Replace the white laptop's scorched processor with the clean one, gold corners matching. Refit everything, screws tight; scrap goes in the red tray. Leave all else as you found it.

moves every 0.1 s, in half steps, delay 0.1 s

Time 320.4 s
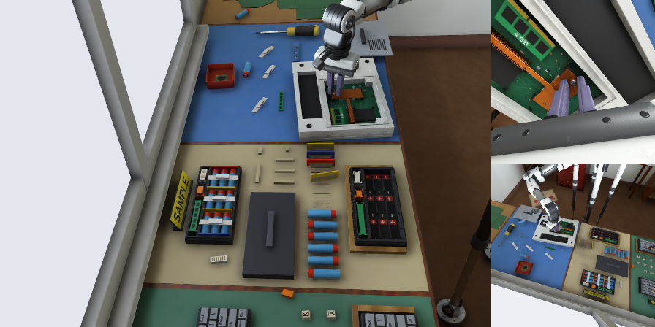C544 R549721550500600500412500548013e617670608

R498498499500478500500
R498496499500430500500
R500496500500390500500e496476507
R500498500500372500500
R500500500500370500500
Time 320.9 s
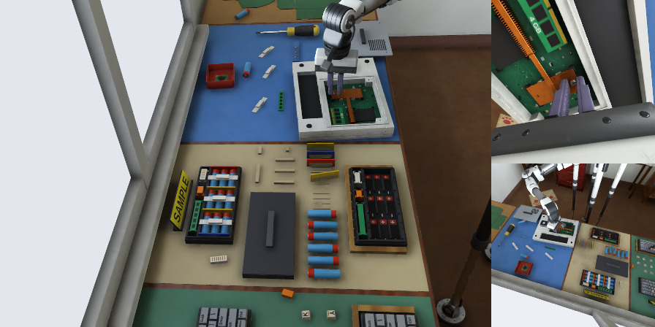C544 R549720550500600501400500499013e616666609

R498500499500368500500
R500500500500368500500
R500500500500370500500e496474505
R500498500500370500500
R500500500501370498500
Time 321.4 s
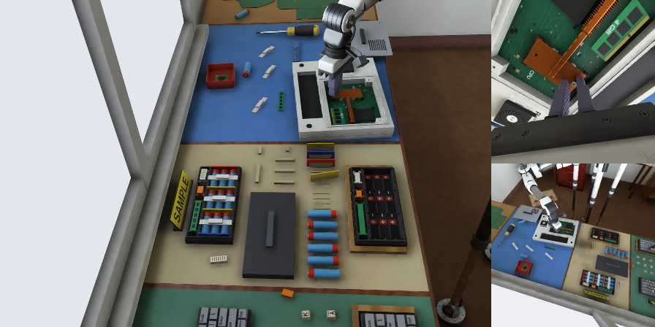C544 R549720550500600500457500410013e615658610

R500500500501370498500
R500500500500370500500e496478502
R500500500498368499500
R500500500500368500500
R497498500500370500500e497484500
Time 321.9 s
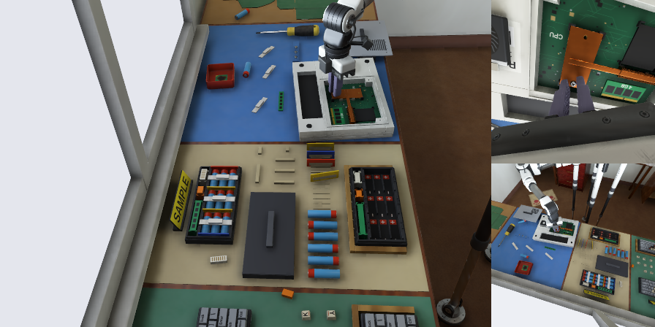C544 R549720550500600500563500422013e614651611

R500498500500370500500
R500500500500370500500
R500502500500370500500
R500500500501370498500e496486499
R500500500501368498500
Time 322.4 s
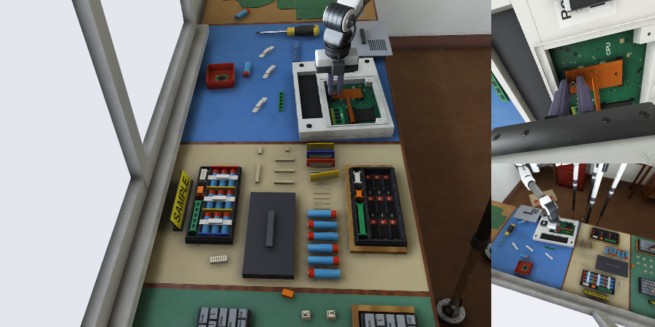C544 R549720550500600500598500522013e613647611

R500500500500368500500
R500500500500370500500
R500498500500370500500e498490499
R500500497501368498500
R500502500500368500500
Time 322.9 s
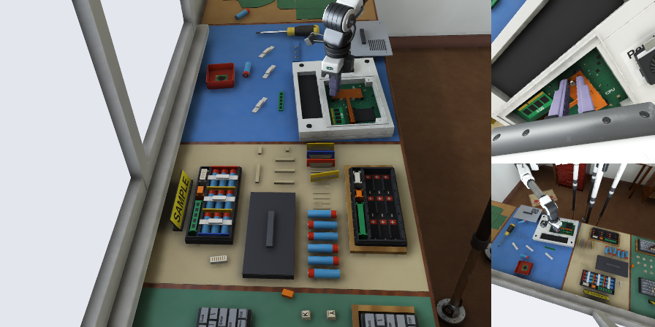C544 R549720550500600500522500597013e612644611

R500504500500370500500e496490499
R499502502500392500500
R500500500500438500500
R500498500
hold
